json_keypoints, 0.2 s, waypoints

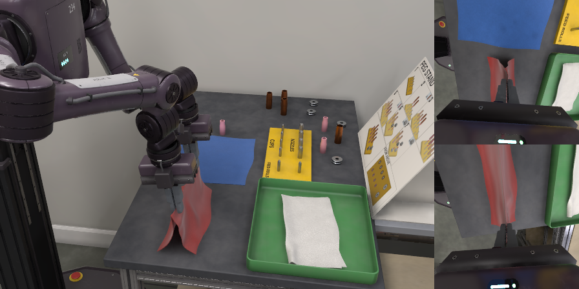R 424 -200 939, 14 0 -99, 99 0 14, 2. L 424 -25 940, 13 1 -99, 99 0 13, 2. Base. Camera 654 -1038 1604, -14 85 -51, 99 16 -1
{"right": {"points": [407.2, -200.6, 1057.5, 412.7, -200.5, 937.1, 434.7, -200.4, 940.2]}, "left": {"points": [408.5, -25.3, 1058.6, 435.2, -24.6, 941.1, 413.2, -24.6, 938.2]}, "base": [0.0, 0.0, 0.000]}

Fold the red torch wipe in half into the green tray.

{"right": {"points": [404.3, -200.9, 1093.6, 425.1, -200.5, 975.0, 444.4, -200.5, 980.0]}, "left": {"points": [405.4, -25.0, 1094.2, 444.8, -24.3, 980.5, 425.4, -24.3, 975.5]}, "base": [0.0, 0.6, 0.000]}
